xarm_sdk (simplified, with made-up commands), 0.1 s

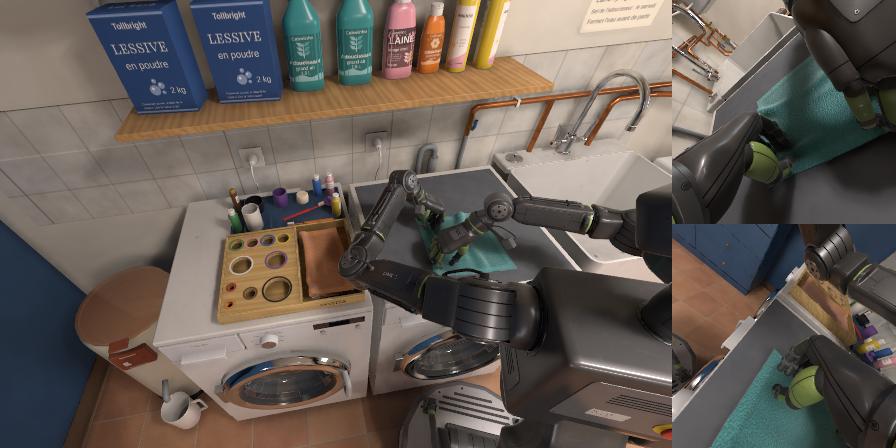R 345 225 22, 0 1 -100, -40 92 0, 20, tips 15 30 124, 21 65 126, 4 65 125, -13 65 122, -28 68 110. L 493 281 20, 0 0 -100, -39 92 -1, 14, tips 16 -35 122, 21 -64 125, 4 -64 125, -12 -60 122, -28 -62 109. Base. Camera -276 374 788, 67 20 -72, 24 -97 -5
right.set_servo_cartesian([345.3, 224.8, 21.5, 179.7, 0.2, -156.6])
right.set_gripper_position(178)
right.move_thumb(14.6, 29.7, 124.3)
right.move_index(20.8, 64.7, 125.5)
right.move_middle(4.0, 65.0, 125.4)
right.move_ring(-12.6, 65.4, 121.7)
right.move_little(-27.7, 67.5, 109.6)
left.set_servo_cartesian([492.9, 281.3, 20.1, -179.7, 0.0, -157.0])
left.set_gripper_position(123)
left.move_thumb(15.8, -35.5, 122.4)
left.move_index(20.8, -64.3, 124.6)
left.move_middle(4.2, -64.4, 124.8)
left.move_ring(-12.5, -59.8, 121.8)
left.move_little(-27.6, -62.2, 109.5)
base.move(0.0, 0.0, 0.0)

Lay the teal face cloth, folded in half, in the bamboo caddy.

right.set_servo_cartesian([340.5, 233.6, 19.3, 179.7, 0.2, -156.6])
right.set_gripper_position(189)
right.move_thumb(15.0, 31.2, 124.1)
right.move_index(20.9, 67.6, 126.2)
right.move_middle(4.0, 67.0, 126.0)
right.move_ring(-12.7, 65.9, 121.7)
right.move_little(-27.6, 68.0, 109.6)
left.set_servo_cartesian([487.5, 291.7, 18.3, -180.0, -0.1, -157.0])
left.set_gripper_position(109)
left.move_thumb(15.8, -35.3, 122.5)
left.move_index(20.7, -62.0, 124.0)
left.move_middle(4.4, -63.8, 125.0)
left.move_ring(-12.5, -59.6, 121.8)
left.move_little(-27.9, -62.3, 109.5)
base.move(0.0, -0.1, 0.0)
